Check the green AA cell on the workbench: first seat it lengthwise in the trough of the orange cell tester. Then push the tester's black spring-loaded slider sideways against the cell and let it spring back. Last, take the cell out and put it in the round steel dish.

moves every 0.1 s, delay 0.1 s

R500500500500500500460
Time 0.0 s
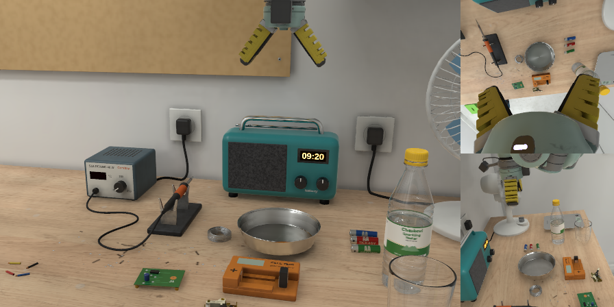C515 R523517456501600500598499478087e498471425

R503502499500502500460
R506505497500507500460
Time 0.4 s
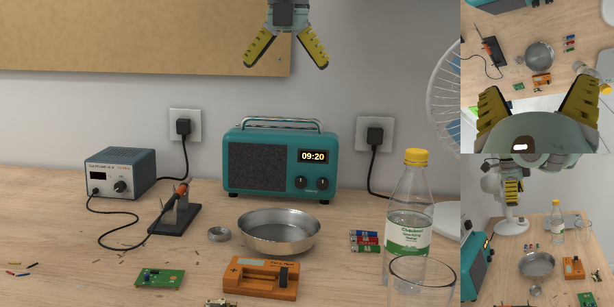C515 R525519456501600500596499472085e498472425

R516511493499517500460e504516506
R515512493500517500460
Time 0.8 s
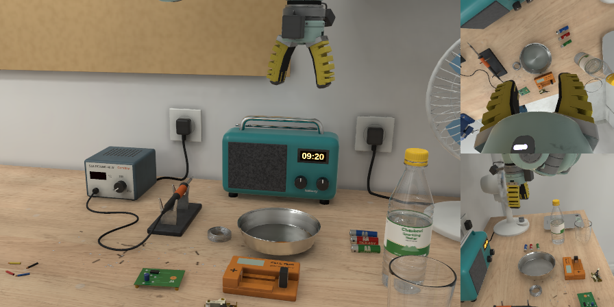C515 R531524453500600500586500450056e500477427

R516512493499517499500
R516511493500517499500
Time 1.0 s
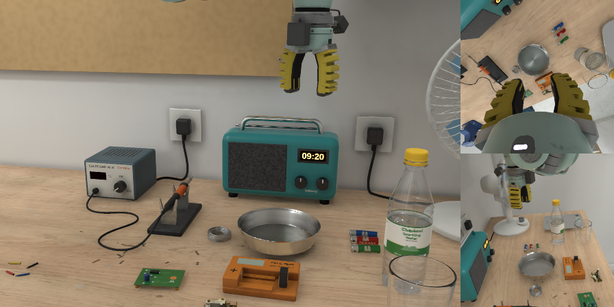C515 R534526451500600500579500439038e501478428

R517511493500517499500
R517511493500517499500
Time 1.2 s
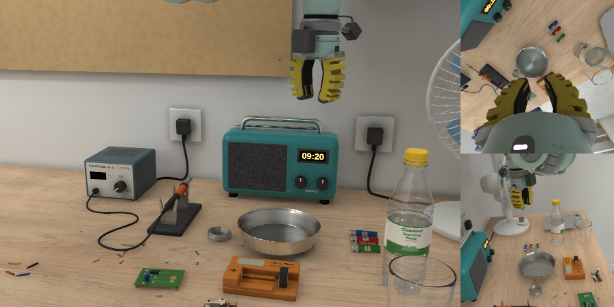C515 R538529450500600500571500430022e502479429

R516511493499516499500
R517511493499517499500
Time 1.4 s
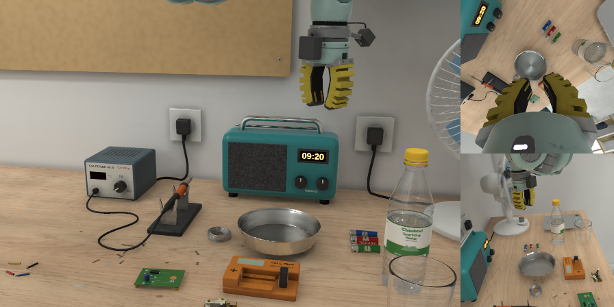C515 R541531448500600500562500421021e504480430

R517510494500517499500
R517511493500517499500
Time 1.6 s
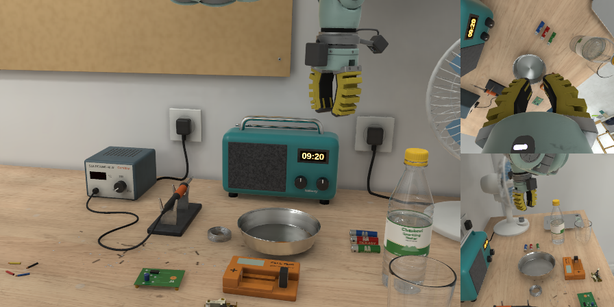C515 R545534447500600500551500414021e506482431

R516511493500517500500
R516511493500517500500
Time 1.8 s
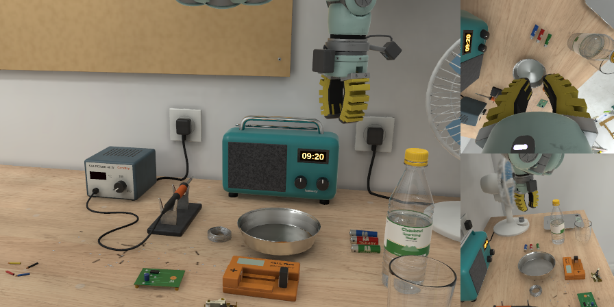C515 R548537445500600500540500408021e508483433

R517510493499517499500
R518511493499517498500
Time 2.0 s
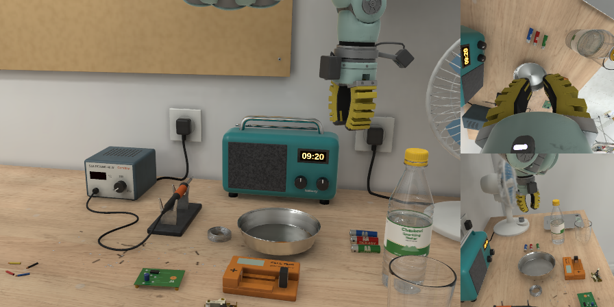C515 R551539443499600500528501404021e511484435

R518511494499517499500
R517511493500517499500
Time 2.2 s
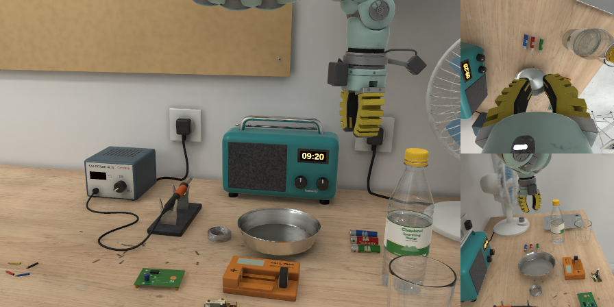C515 R555542442499600500516500401021e514484438

R517508494500515498500
R512507495499512499500
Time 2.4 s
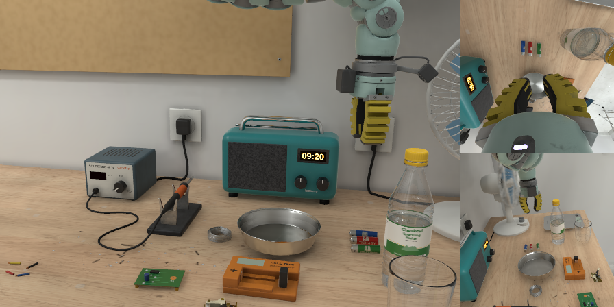C515 R558544441499600501504501400021e517484442

R510504498499508499500
R507503499500505499500
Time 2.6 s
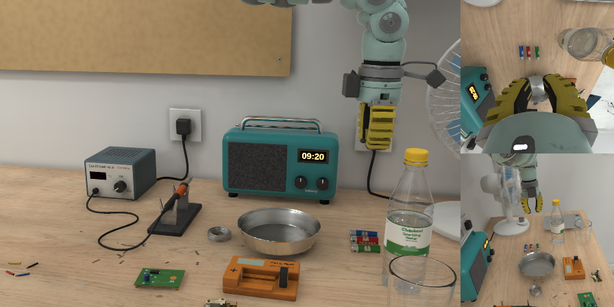C515 R560546440499600500496500400021e521483445

R504502498500503499500
R503500499
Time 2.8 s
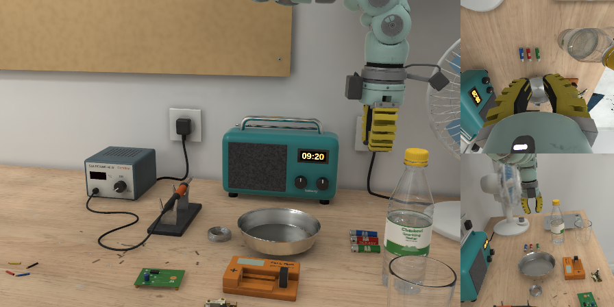C515 R561547439499600500493500400021e523482447

hold
hold
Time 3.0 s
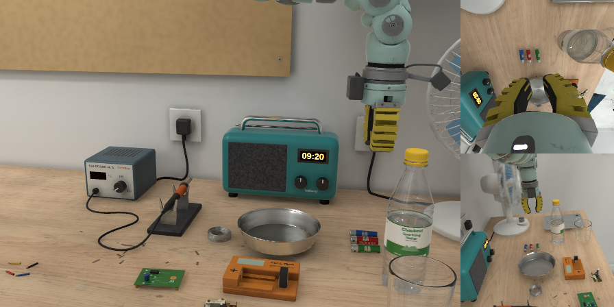C515 R562546439500600500492500400021e523482447

hold
R500504500e499505499
R500510500e499512499
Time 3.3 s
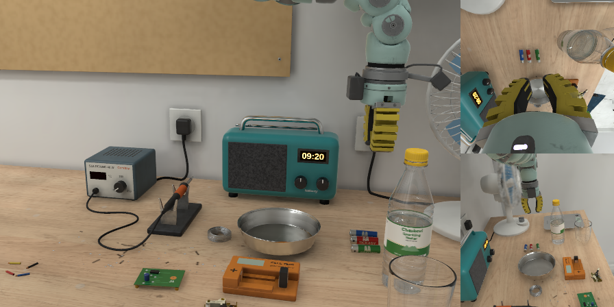C515 R562546439500600500492500400021e523482447

R500517500e500518499
R501522500e501521501
